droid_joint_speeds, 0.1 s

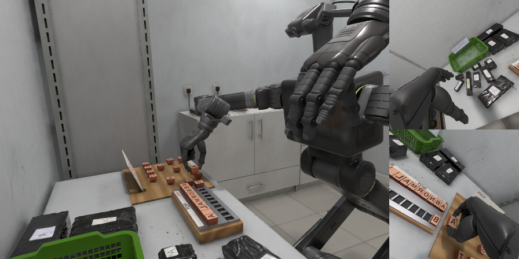R joints 91 41 -82 119 49 -87 78, 506 -119 99, 0 0 -100, 100 -2 0, 12, tips 15 27 124, 15 65 125, 7 44 68, -10 40 60, -21 40 55. L joints 120 70 -73 97 85 -92 26, 498 398 335, 0 0 -100, -100 0 0, 96, tips 15 12 123, 21 -106 124, 4 -106 125, -13 -107 122, -28 -104 102. Torso joints 183. Base. Camera 808 664 415, -36 -91 -21, -92 38 -5

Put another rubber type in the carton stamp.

[-0.02, -0.48, -0.03, -0.20, -0.08, -0.18, 0.21, 1.00, 0.000, 0.000, 0.000, 0.000, 0.000, 0.000, 0.000, 0.000, -0.014, 0.000, 0.005, -0.013, 0.000, 0.000, 0.000, 0.00, 0.00, 0.00, 0.00, 0.00, 0.00, 0.00, 0.00, 0.000, 0.000, 0.000, 0.000, 0.000, 0.000, 0.000, 0.000, 0.000, 0.000, 0.000, 0.000, 0.000, 0.000, 0.000, 0.000, 0.000, 0.000, 0.00]
